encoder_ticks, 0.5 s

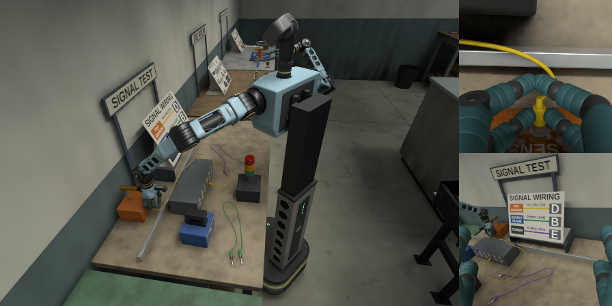R joints -4 60 44 100 -43 90 -128, 398 -365 543, 37 91 -16, 89 -40 -21, 112, tips 19 -66 131, 19 66 131, -19 66 131, -19 -66 131. L joints 39 84 -86 65 109 -50 -78, 292 622 55, -4 -4 -100, -62 78 0, 0, tips 19 5 129, 19 -6 130, -19 -7 130, -19 15 130. Torso joints 893. Base. Camera -585 911 973, 60 -54 -59, -68 -73 -3
2004,2729,2548,3186,1560,3073,591,112,19,-66,131,19,66,131,-19,66,131,-19,-66,131,2496,3002,1074,2790,3289,1482,1159,0,19,5,129,19,-6,130,-19,-7,130,-19,15,130,893,0,0,2048

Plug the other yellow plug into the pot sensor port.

2004,2729,2548,3187,1560,3072,591,112,19,-66,131,19,66,131,-19,66,131,-19,-66,131,2496,3002,1074,2791,3289,1482,1159,26,19,21,131,19,-22,131,-19,-22,131,-19,22,131,893,0,0,2048
